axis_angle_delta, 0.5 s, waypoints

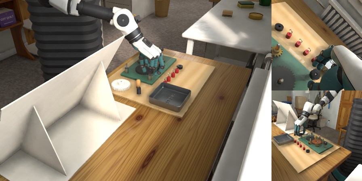R 394 -552 63, 0 0 -100, 93 -37 0, 34, tips 15 23 124, 24 71 125, 7 71 125, -10 40 66, -21 39 59. Base. Camera 305 -1421 550, 3 83 -56, 100 -3 1

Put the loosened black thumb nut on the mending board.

position: -0.2 0.0 0.3; rotation: 0.03 0.07 1.00 4.5; gripper: 1.8; thumb: 0.0 0.9 0.0; index: 0.0 -0.7 0.0; middle: 0.0 -0.9 0.0; ring: 0.0 0.0 0.0; little: 0.0 0.0 0.0
base: 0.0 0.0 0.0
